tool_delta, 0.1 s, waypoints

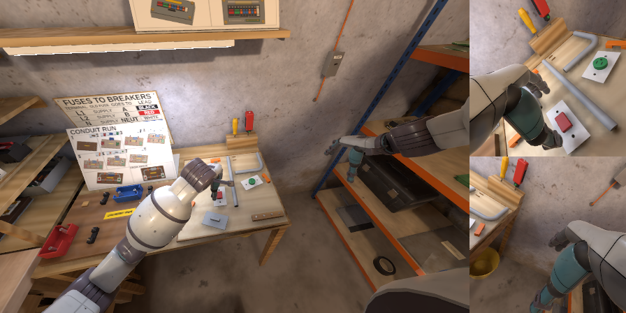R 416 462 420, 0 100 0, -14 0 99, 119, tips 21 -14 152, 30 130 154, 6 130 155. L -85 601 411, -1 100 -1, -5 -1 -100, 93, tips 21 -3 153, 34 -116 155, 9 -118 155. Base. Head -8 45. Camera 1526, 0 71 71, 100 0 0

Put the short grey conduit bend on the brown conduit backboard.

R500500500 L495492499501501512489t500494500i500507500m500508500 B500500500
